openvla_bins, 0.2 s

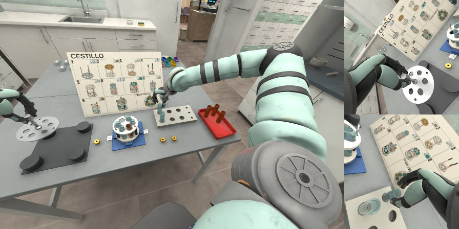R -64 -55 614, -9 70 71, -72 -54 43, 35, tips 13 16 104, 20 63 106, 5 63 105. L -421 6 350, -10 69 71, 13 72 -68, 11, tips 14 -26 104, 20 -50 106, 6 -49 105. Base. Camera 495, 9 -69 -71

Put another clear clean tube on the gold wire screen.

127 132 132 128 128 128 112 128 128 128 128 128 128 128 128 128 129 128 128 128 128 128 0 128 128 128 128 128 128 128 128 128 128 128 128
